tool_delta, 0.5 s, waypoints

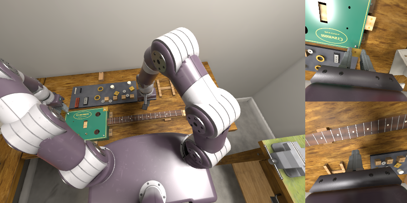R -30 678 354, 0 100 0, -99 0 -14, 0. L -505 684 316, 1 100 -1, -99 1 -14, 28. Base. Camera 785, 0 88 48, 100 0 0

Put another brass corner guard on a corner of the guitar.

R500499500500501498500 L499501505500500500473 B500499500
